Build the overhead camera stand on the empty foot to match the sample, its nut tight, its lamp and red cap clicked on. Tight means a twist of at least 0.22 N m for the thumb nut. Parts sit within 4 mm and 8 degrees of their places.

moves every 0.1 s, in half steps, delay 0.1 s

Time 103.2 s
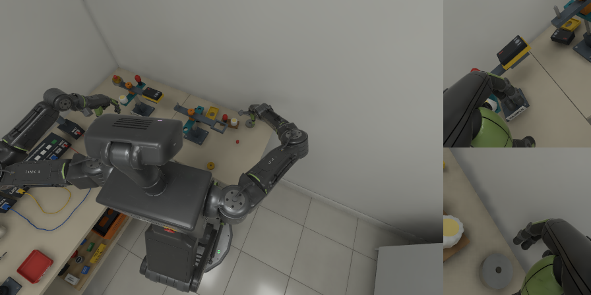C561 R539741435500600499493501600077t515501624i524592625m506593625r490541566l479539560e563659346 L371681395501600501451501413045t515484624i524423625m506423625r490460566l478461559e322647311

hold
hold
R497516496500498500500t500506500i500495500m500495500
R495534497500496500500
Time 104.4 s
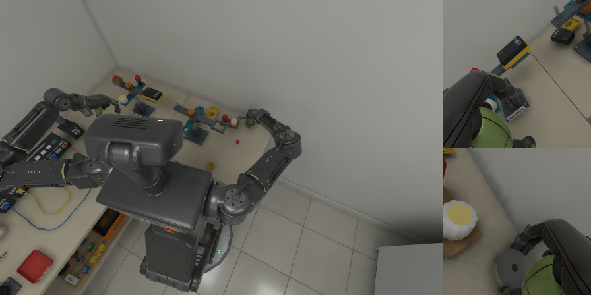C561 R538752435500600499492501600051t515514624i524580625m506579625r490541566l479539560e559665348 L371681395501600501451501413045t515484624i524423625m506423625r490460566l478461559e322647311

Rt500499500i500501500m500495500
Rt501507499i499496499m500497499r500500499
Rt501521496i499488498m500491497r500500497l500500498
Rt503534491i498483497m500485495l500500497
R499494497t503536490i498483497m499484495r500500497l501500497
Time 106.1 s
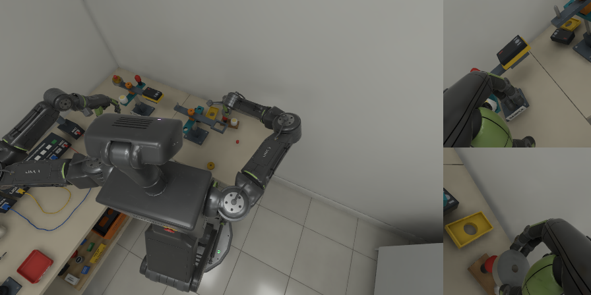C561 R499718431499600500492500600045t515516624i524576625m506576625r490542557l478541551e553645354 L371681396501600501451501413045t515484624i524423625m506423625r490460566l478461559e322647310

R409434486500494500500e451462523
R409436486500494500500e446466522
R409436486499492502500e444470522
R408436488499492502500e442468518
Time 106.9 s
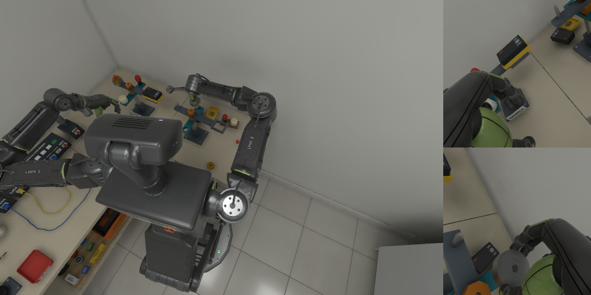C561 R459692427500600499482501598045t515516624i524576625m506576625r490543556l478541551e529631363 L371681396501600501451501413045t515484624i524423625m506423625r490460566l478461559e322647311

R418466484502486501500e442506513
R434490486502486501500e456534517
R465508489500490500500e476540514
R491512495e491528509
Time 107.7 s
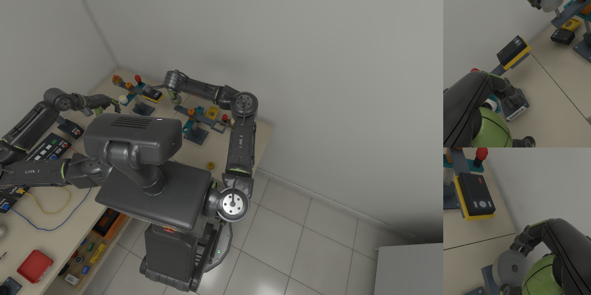C561 R439687424500600499471501596045t515516624i524576625m506576625r490543556l478541551e517636367 L371681396501600501451501413045t515484624i524423625m506423625r490460566l478461559e322647311

hold
R502496497
hold
R505498496502500501500
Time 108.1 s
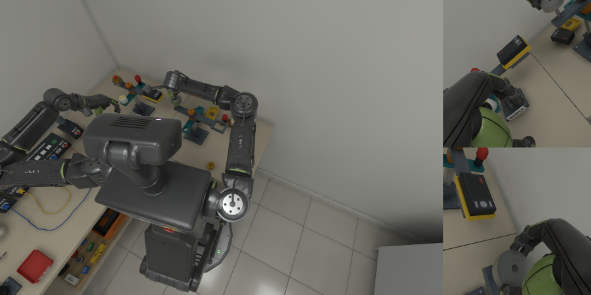C561 R439688424500600499471501596045t515516624i524576625m506576625r490543556l478541551e517636367 L371681395501600501451501413045t515484624i524423625m506423625r490460566l478461559e322647311

R506500494503500502500e503516504
R504502493e503520504
R503502495e498516503
R504502497e495514504
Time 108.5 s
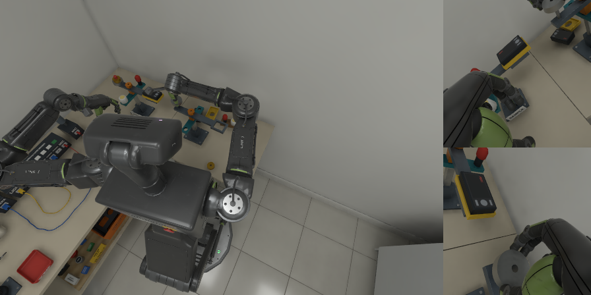C561 R440689424499600500471499596045t515516624i524576625m506576625r490543556l478541551e518639367 L371681395501600501451501413045t515484624i524423625m506423625r490460566l478461559e322647311

R501504498e494510503
R501506498
R502508497
R502506497
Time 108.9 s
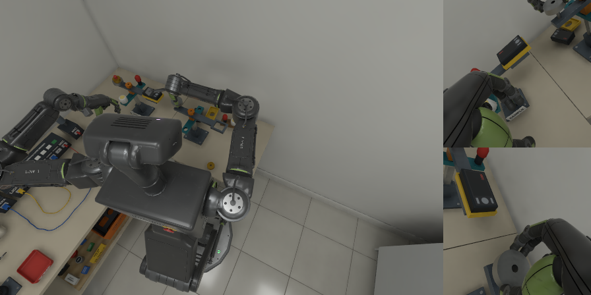C561 R440691424499600500471499596045t515516624i524576625m506576625r490543556l478541551e518641368 L371681396501600501451501413045t515484624i524423625m506423625r490460566l478461559e322647311

R502506497
R502506497
R502508497
R504508497
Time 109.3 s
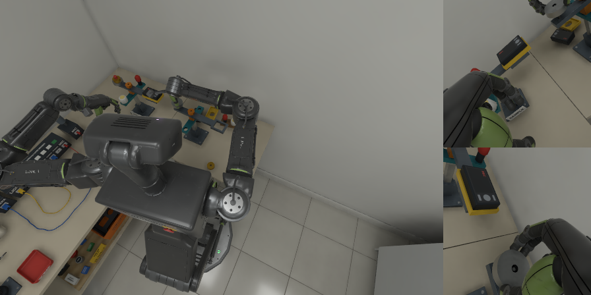C561 R440693424499600501471499596045t515516624i524576625m506576625r490543556l478541551e518642368 L371681395501600501451501413045t515484624i524423625m506423625r490460566l478461559e322647311

R502508497
R501506498
R501506498501500498500
R502506497
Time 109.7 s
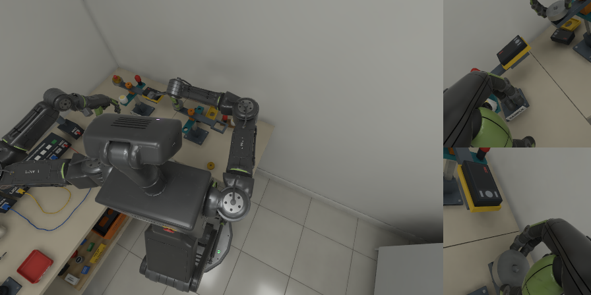C561 R440695424499600500471499596045t515516624i524576625m506576625r490543556l478541551e518644368 L371681395501600501451501413045t515484624i524423625m506423625r490460566l478461559e322647311

R502506497e494516503
R502506497e499522502
R504506497e499524502
R504506497e500514500
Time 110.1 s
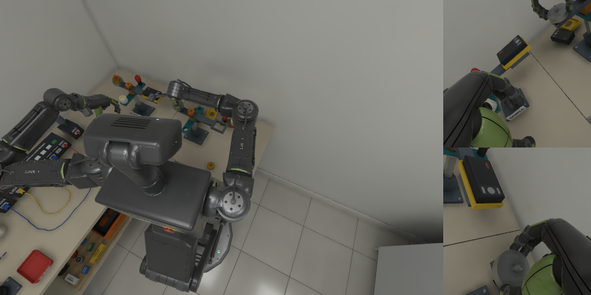C561 R440698424500600501471499596045t515516624i524576625m506576625r490543556l478541551e518646368 L371681395501600501451501413045t515484624i524423625m506423625r490460566l478461559e322647311

R501506498
R501506498
R502506497
R502504497
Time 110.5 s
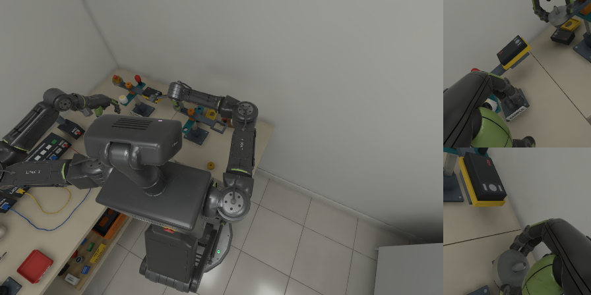C561 R440699424500600501471499596045t515516624i524576625m506576625r490543556l478541551e518649368 L371681395501600501451502413045t515484624i524423625m506423625r490460566l478461559e322648311

R502496497
hold
hold
L502496497
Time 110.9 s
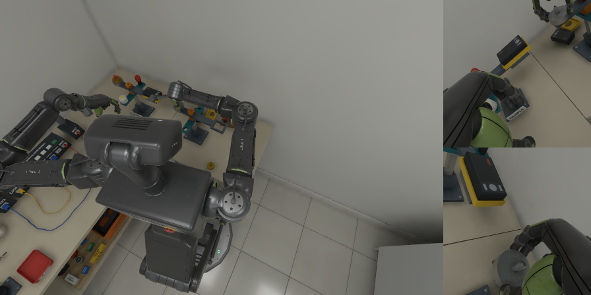C561 R440699424500600500471500596045t515517624i524576625m506576625r490543556l478541551e518649368 L371681396501600501451501413045t515484624i524423625m506423625r490460566l478461559e322648311

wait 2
Rt502524495i498488498m500488497
Rt500506500i499497500m500497500
Rt500498500i500502500m500501500
Rt500497500i500503500m500503500
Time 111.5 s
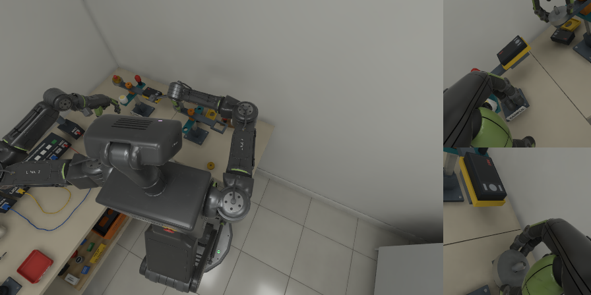C561 R440699424500600501471499596047t515515625i524577625m506577626r490543556l478541551e518649368 L371681395501600501451501413045t515484624i524423625m506423625r490460566l478461559e322648311

Rt500493500i500506500m500506500r500500501l500500501
Rt500487499i499514499m500514499r500500503l500500503
Rt500491500i499510500m500509500r500499503l500499503
Rt500496500i500504500r500498507l501498505
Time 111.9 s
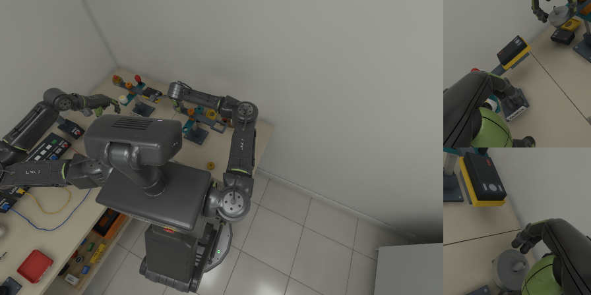C561 R440699424500600501471499596068t515505624i524588625m506588625r490542558l478541553e518649368 L371681395501600501451501413045t515484624i524423625m506423625r490460566l478461559e322648311

R503492495t500501500i500499500l500499503
R506474490500494500500m500499500r500500504l500500503
R511456481500486500500r500500502l500500502
R519446467500476500500r500500502
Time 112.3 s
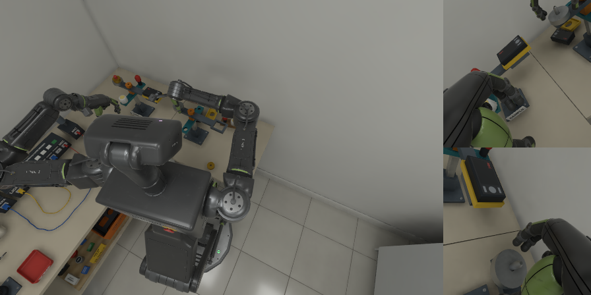C561 R440696423500600501468499595069t515505624i524589625m506589626r490541564l478540557e519648368 L371681396501600501451501413045t515484624i524423625m506423625r490460566l478461559e322648311

R526452453500466500500
R538474441500462500500l501500501
R545500431500462500500
R553526426499464502500e581518470
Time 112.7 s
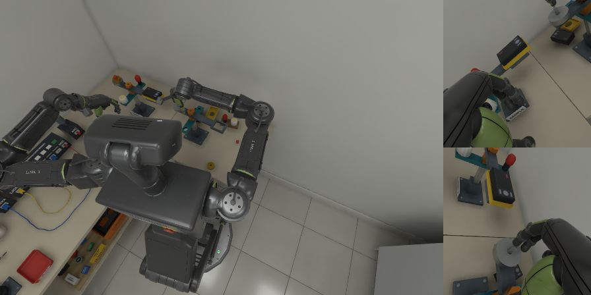C561 R447689412500600501446499584069t515505624i524589625m506589626r490541566l479540559e531645365 L371681395501600501451501413045t515484624i524423625m506423625r490460566l478461559e322648311

R555542423499464502500l500499501e579528466
R553552426498462499500
R549558433498462499500
R544566442498462499500
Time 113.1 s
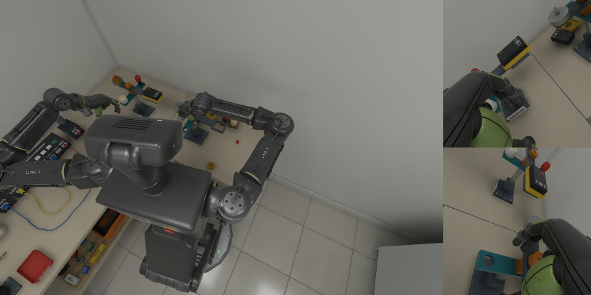C561 R458698397499600501425499566069t515505624i524589625m506589626r490541566l479539560e548651358 L371681395501600501451501413045t515484624i524423625m506423625r490460566l478461559e322648311

R539564446500462500500
R539566446500464500500
R539566446500464500500
R541566447500462500500
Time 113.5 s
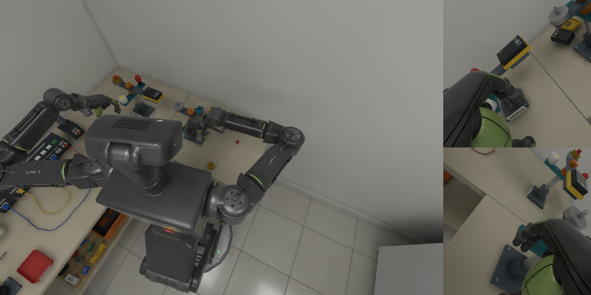C561 R466713385499600500410499543069t515505624i524589625m506589626r490541566l479539560e559661349 L371681395501600501451501413045t515484624i524423625m506423625r490460566l478461559e322648311

R541566447500462500500e529524466
R539568446498462499500e525524468
R538566448500462500500
R540568449500462500500
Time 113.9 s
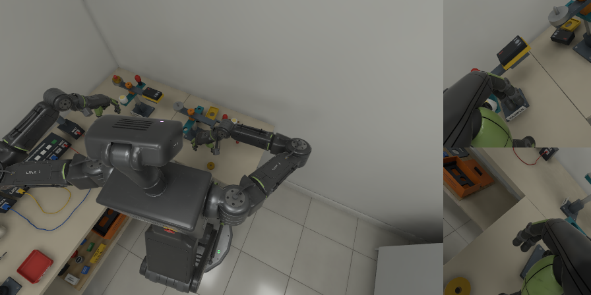C561 R474727374499600500401499515069t515505624i524589625m506589626r490541566l479539560e566667341 L371681395501600501451501413045t515484624i524423625m506423625r490460566l478461559e322648311

R536566452501466498500
R526556466501476498500
R515540481500486500500
R507518492500494500500
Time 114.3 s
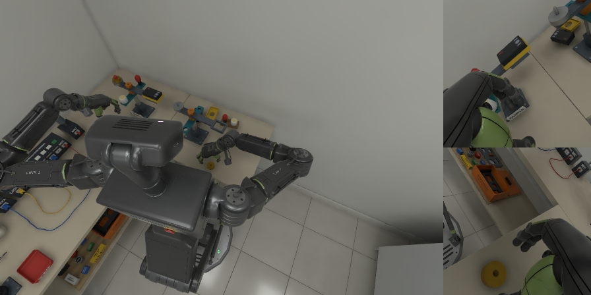C561 R481741365499600500400499494069t515505624i524589625m506589626r490541566l479539560e569674335 L371681395501600501451501413045t515484624i524423625m506423625r490460566l478461559e322648311

R502504497
hold
hold
R501512498t500506500i500494500m500495499
R499528497
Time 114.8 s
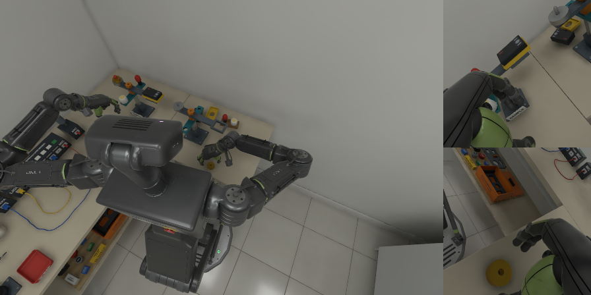C561 R481742365499600500400499492069t515505624i524589625m506589626r490541566l479539560e569675334 L371681395501600501451501413045t515484624i524423625m506423625r490460566l478461559e322648311

R500538496t500506500i500494500m500495500
R501538498t500505500i500495500m500495500
R501528498t500504500i500495500m500495500
R503516499t500504500i500495500m500495500e494500506
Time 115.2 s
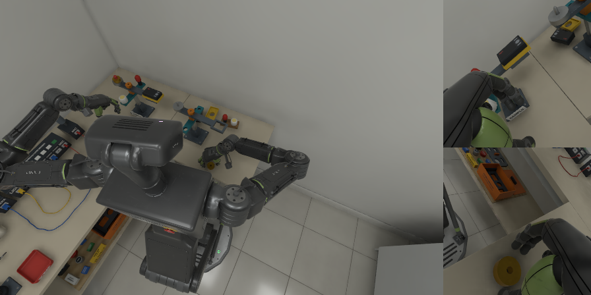C561 R480749364499600500400499492055t515512624i524581625m506582625r490541566l479539560e567679334 L371681395501600501451501413045t515484624i524423625m506423625r490460566l478461559e322648311

Rt500504500i500495500m500495500e497496505
Rt500504500i500495500m500495500
Rt500504500i500495500m500495500
R501498498t500504500i500496500m500496500
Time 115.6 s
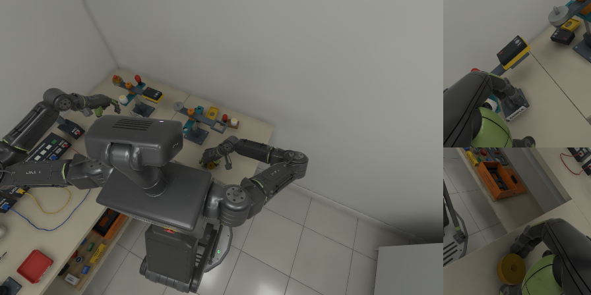C561 R481752364499600500400499492044t515517624i524575625m506576625r490541566l479539560e567679335 L371681395501600501451501413045t515484624i524423625m506423625r490460566l478461559e322648311

Rt500504500i500496500m500496500
Rt500504500i500496500m500496500
Rt500499500i500501500m500495500
Rt501507499i499497499m500498499l500500499
Rt502521495i499491498m500492497r500500497l501501498
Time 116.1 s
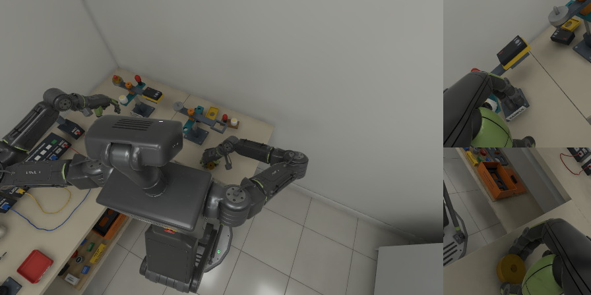C561 R481752364499600500400499493037t515519624i524571625m506570625r490541566l479539560e567679335 L371681395501600501451501413045t515484624i524423625m506423625r490460566l478461559e322648311

Rt502527493i499488497m500490496l501500497
Rt502524493r500500497l501501497
Rt502524493i498487497m500488496r500500497
R498486499r500500497l500500498
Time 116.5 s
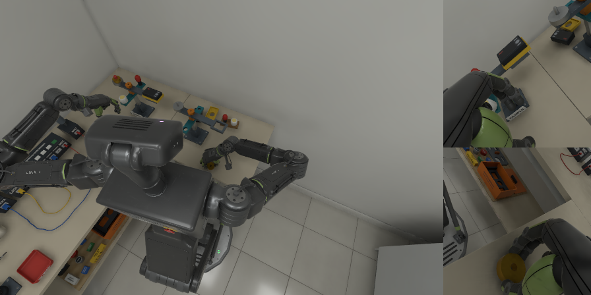C561 R481752364499600500400499493033t515522624i524570625m506570625r490540563l479540556e567679335 L371681395501600501451501413045t515484624i524423625m506423625r490460566l478461559e322648311

R495466504499504497500r500500497l500500498
R486442517499512497500
R471424534500520500500t501524494r500501497l500501498
R463416546502528501500t502527492i498485496m499486495l500501498
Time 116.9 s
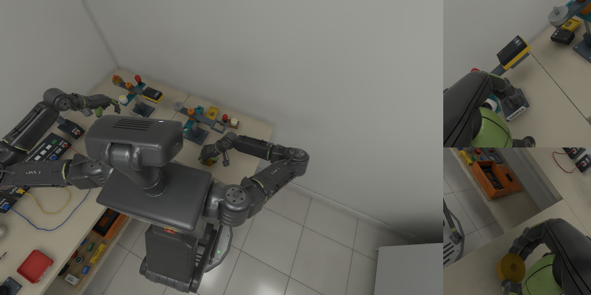C561 R478743367501600499400501499033t515522624i524570625m506570625r490540560l479540554e567676336 L371681395501600501451501413045t515484624i524423625m506423625r490460566l478461559e322648311

R459418548500532500500t502531490i498483495m499485494r500501498l500501498
R459420548500534500500t503534488i498482495m499484494r499501498l500501498
R458418550500534500500m500484494e469458542
R458418550502532501500r500501499e468454541
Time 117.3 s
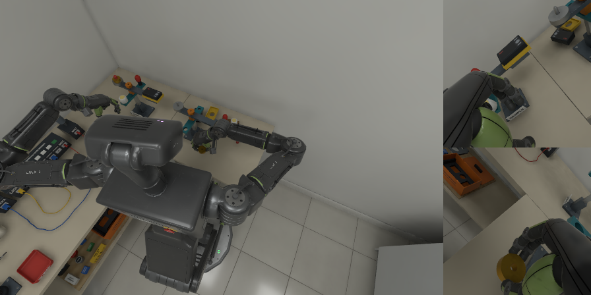C561 R469726378501600499403501522032t515522624i524570625m505569625r490542557l478541551e562670344 L371681395501600501451501413045t515484624i524423625m506423625r490460566l478461559e322648311

R458418550502532501500r500501499
R458420550500534500500
R457422552500534500500
R457426556502534501500
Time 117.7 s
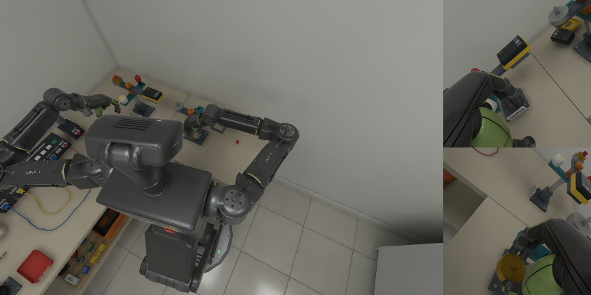C561 R460709390501600499411501545032t515522624i524570625m506570625r490543556l478542551e554660353 L371681395501600501451501413045t515484624i524423625m506423625r490460566l478461559e322648311

R455430560502534501500
R454434561502536501500
R453434563502536501500
R454438566501534498500
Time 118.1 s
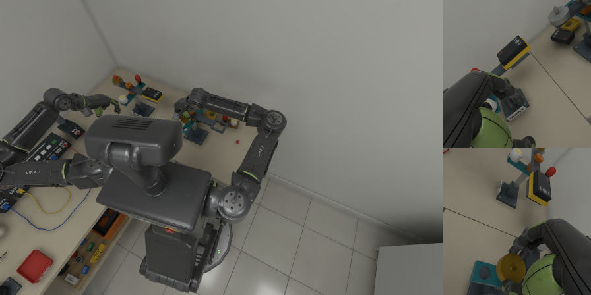C561 R450695404501600500426501567032t515522624i524570625m506570625r490543556l478542551e542651361 L371681395501600501451501413045t515484624i524423625m506423625r490460566l478461559e322648311

R456442570501530498500e420456524
R462456568502526501500e426466518
R470480561502522501500
R483502543502514501500
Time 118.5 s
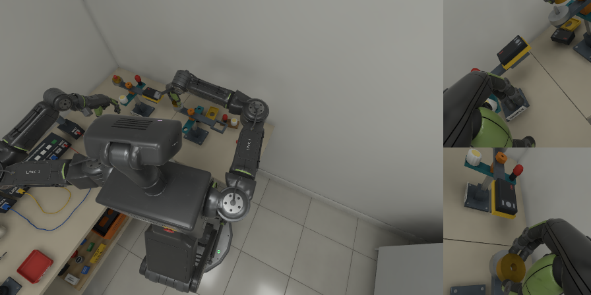C561 R441685419501600499442501582032t515522624i524570625m506570625r490543556l478542551e526643366 L371681395501600501451501413045t515484624i524423625m506423625r490460566l478461559e322648311

R494512519
R503514504
R505508496
R503504495
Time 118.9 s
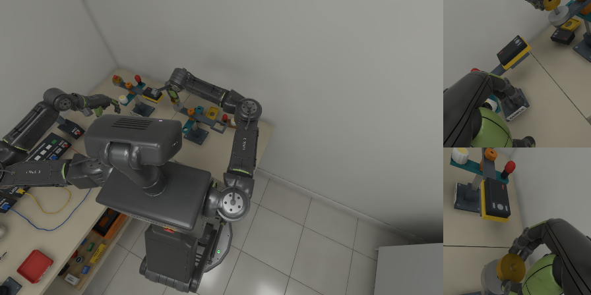C561 R439688424501600500446501584032t515522624i524570625m506570625r490543556l478542551e520644368 L371681395501600501451501413045t515484624i524423625m506423625r490460566l478461559e322648311

hold
hold
R501496498
hold
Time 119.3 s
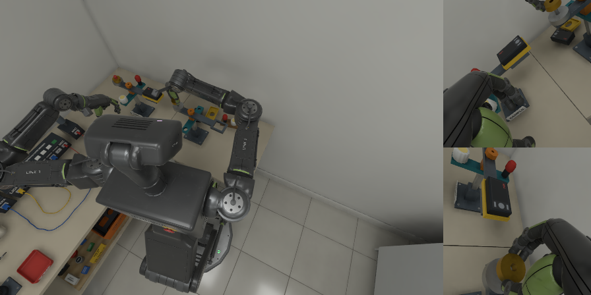C561 R439688424501600500446500584032t515522624i524570625m506570625r490543556l478542551e521645368 L371681395501600501451501413045t515484624i524423625m506423625r490460566l478461559e322648311

R504496497
R508496498501500503500
R510498499502500505500
R505500498
R502502497
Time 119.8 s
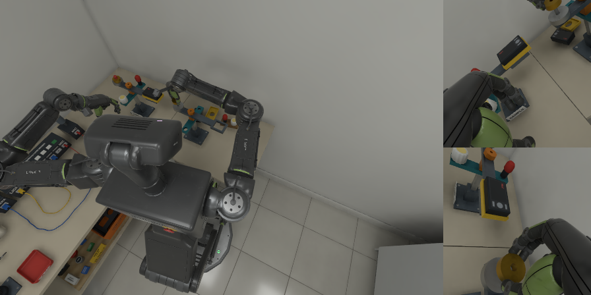C561 R440688424499600501446499584032t515522624i524570625m506570625r490543556l478542551e522645367 L371681395501600501451501413045t515484624i524423625m506423625r490460566l478461559e322648311

R502506497
R502508497
R502506497
R502506497
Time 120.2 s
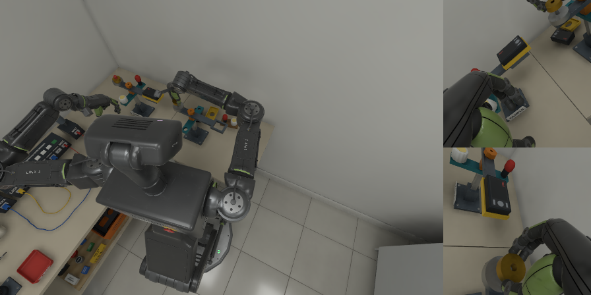C561 R440690424498600500446499584032t515522624i524570625m506570625r490543556l478542551e523646367 L371681395501600501451501413045t515484624i524423625m506423625r490460566l478461559e322648311

R502506497
R501506498
R501506498
R502508497
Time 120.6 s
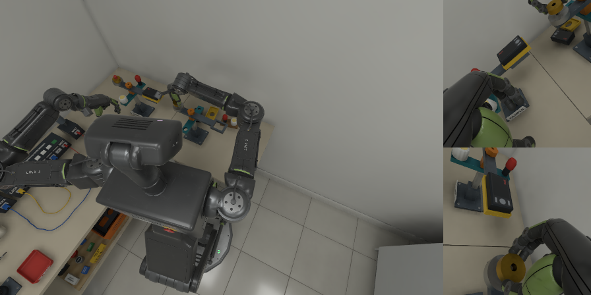C561 R440692424498600501446499584032t515522624i524570625m506570625r490543556l478542551e523647368 L371681395501600501451501413045t515484624i524423625m506423625r490460566l478461559e322648311

R502508497
R502506497
R502506497
R502506497
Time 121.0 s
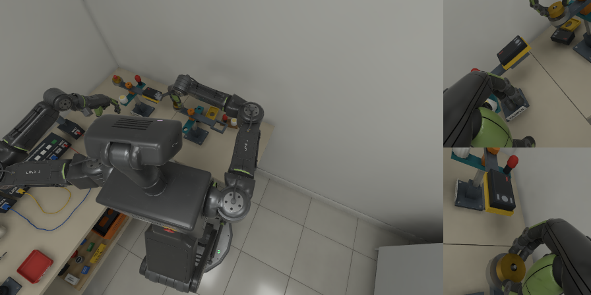C561 R440694424498600500445499584032t515522624i524570625m506570625r490543556l478542551e523649368 L371681395501600501451501413045t515484624i524423625m506423625r490460566l478461559e322648311

R503506499
R503504499
hold
hold
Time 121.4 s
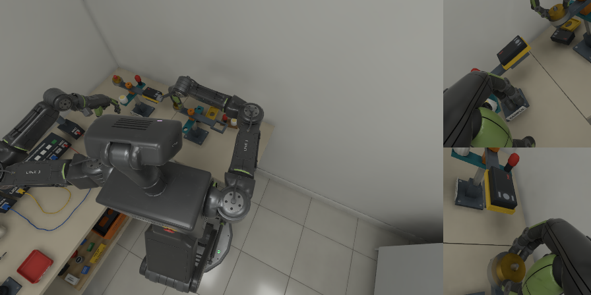C561 R440696424498600501445499584032t515523624i524570625m506570625r490543556l478542551e523650368 L371681395501600501451501413045t515484624i524423625m506423625r490460566l478461559e322648311

R502500497
R502502497t501517496i499490498m500492498
Rt500499500i500499500m500499500
Rt500498500i500502500m500502500
Rt500496500i500504500m500504500
Rt500490500i499510500m500511500r500499502l500499501
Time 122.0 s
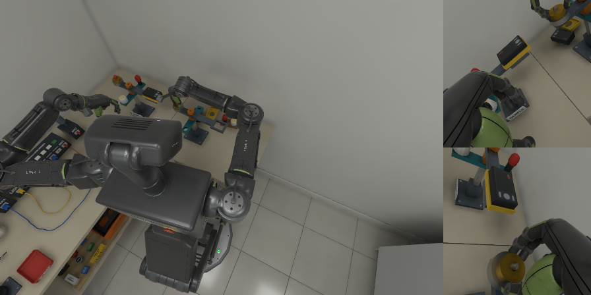C561 R440696424498600501445499584036t515520624i524571625m506571625r490543556l478542551e523650368 L371681395501600501451501413045t515484624i524423625m506423625r490460566l478461559e322648311

Rt500490500i499511500m500510500r500497503l501497503
Rt500494500i500507500r500498506l501498505
Rt500499500i500502500r500499504
Rr500500503l500500502
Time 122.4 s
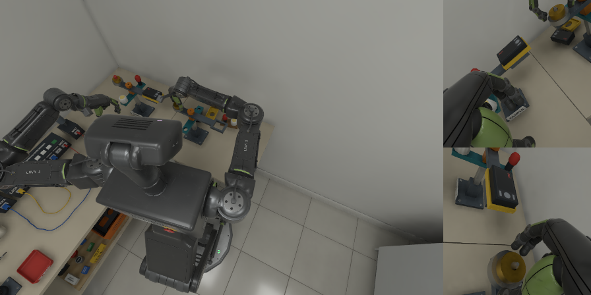C561 R440697424498600501445499584056t515511624i524582625m506581625r490540559l479539554e523650368 L371681395501600501451501413045t515484624i524423625m506423625r490460566l478461559e322648311

Rr500500502l500500502
R510490499500498500500r500500502
R524478502500494500500r500500502
R550476510500486500500r500500502l501500502e532490493
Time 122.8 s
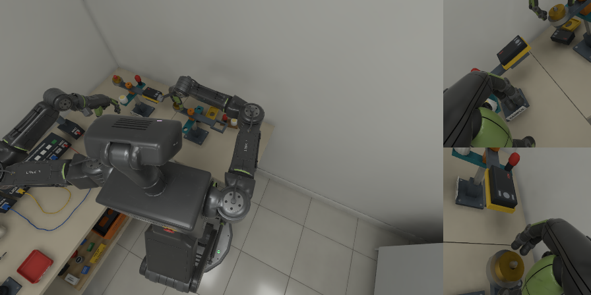C561 R441695424499600500445499583056t515512624i524582626m506582625r490540563l478539557e523650368 L371681395501600501451501413045t515484624i524423625m506423625r490460566l478461559e322648311

R579488515500478500500r500500502
R600506515500474500500r500500502l500500502
R602524507500476500500l500500501
R597538495500480500500
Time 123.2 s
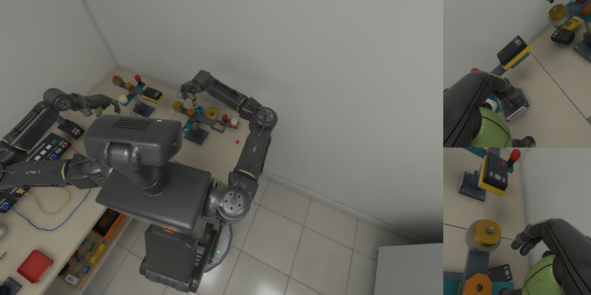C561 R459695427499600500432499573056t515512624i524582626m506582625r490540566l479539559e535651364 L371681395501600501451501413045t515484624i524423625m506423625r490460566l478461559e322648311

R592548483501482498500e564534467
R587554476501484498500e562532464
R581556465500486500500e559534460
R580560460500488500500e557536456
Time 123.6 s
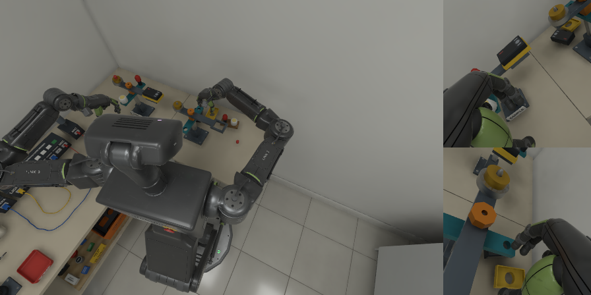C561 R478706424499600500423499564056t515512624i524582626m506582625r490540566l479539560e549659357 L371681395501600501451501413045t515484624i524423625m506423625r490460566l478461559e322648311

R580560460500488500500e555534451
R577560461498486499500
R577560461498486499500
R577560461500486500500
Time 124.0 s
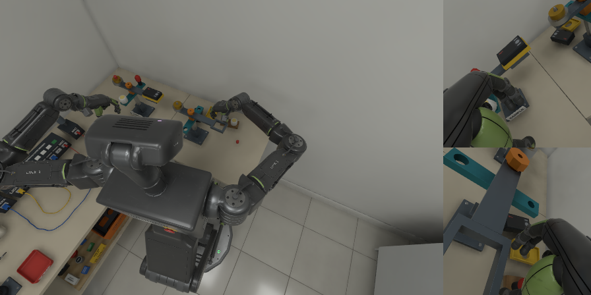C561 R495719415499600500417500556056t515512624i524582626m506582625r490540566l479539560e561666346 L371681395501600501451501413045t515484624i524423625m506423625r490460566l478461559e322648311

R578560459500488500500
R578560459500488500500
R575562460501486498500
R564558467501488498500e519518462
